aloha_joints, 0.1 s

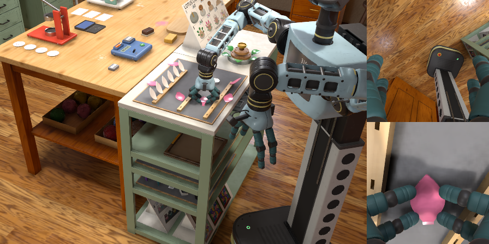R joints 16 89 -44 125 -109 67 61, 332 -354 861, 1 0 -100, -93 36 -1, 23, tips 19 -20 108, 19 20 108, -19 18 108, -19 -19 108. L joints -15 128 25 99 -53 90 -53, 431 349 1190, 0 0 -100, 24 -97 0, 112, tips 19 66 131, 19 -66 131, -19 -66 131, -19 66 131. Torso joints 737. Base. Camera 855 1163 1918, -22 -78 -59, -97 25 3
[-0.253, 2.229, 0.444, 1.728, -0.923, 1.577, -0.931, 1.00, 0.019, 0.066, 0.131, 0.019, -0.066, 0.131, -0.019, -0.066, 0.131, -0.019, 0.066, 0.131, 0.274, 1.546, -0.772, 2.181, -1.899, 1.177, 1.059, 0.21, 0.019, -0.020, 0.108, 0.019, 0.020, 0.108, -0.019, 0.018, 0.108, -0.019, -0.019, 0.108, 0.737, 0.000, 0.000, 0.000]

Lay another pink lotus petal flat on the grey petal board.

[-0.253, 2.229, 0.444, 1.728, -0.923, 1.577, -0.931, 1.00, 0.019, 0.066, 0.131, 0.019, -0.066, 0.131, -0.019, -0.066, 0.131, -0.019, 0.066, 0.131, 0.278, 1.555, -0.767, 2.193, -1.891, 1.187, 1.060, 0.07, 0.019, -0.018, 0.107, 0.019, 0.016, 0.107, -0.019, 0.016, 0.107, -0.019, -0.016, 0.107, 0.737, 0.000, 0.000, 0.000]
